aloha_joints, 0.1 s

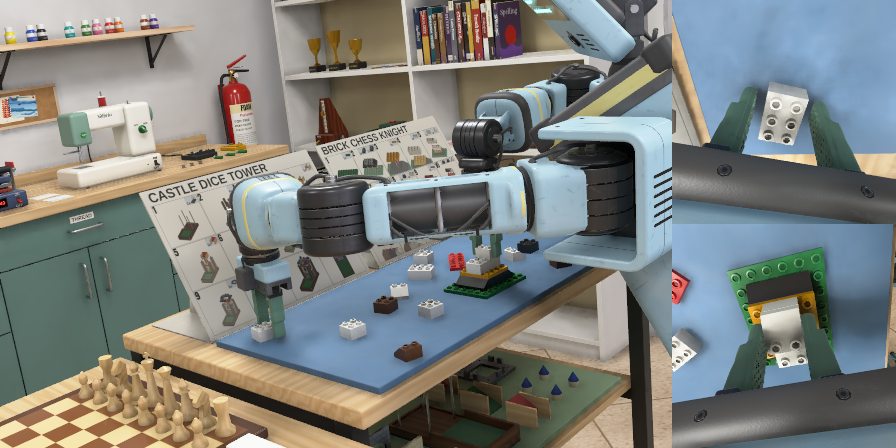R joints 132 14 -98 106 -81 82 1, 426 -1 899, 1 -1 -100, -100 1 -1, 31. L joints 122 47 -98 71 93 -84 -80, 614 379 849, 0 1 -100, -97 24 0, 47. Torso joints 353. Base. Camera -439 1209 1328, 70 -68 -23, -71 -69 -12
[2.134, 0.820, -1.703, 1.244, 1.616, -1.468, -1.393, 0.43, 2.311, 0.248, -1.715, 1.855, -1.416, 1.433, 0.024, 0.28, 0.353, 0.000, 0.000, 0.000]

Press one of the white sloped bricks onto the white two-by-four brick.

[2.134, 0.820, -1.702, 1.246, 1.616, -1.469, -1.401, 0.07, 2.309, 0.246, -1.718, 1.855, -1.420, 1.430, 0.027, 0.43, 0.353, 0.000, 0.000, 0.000]
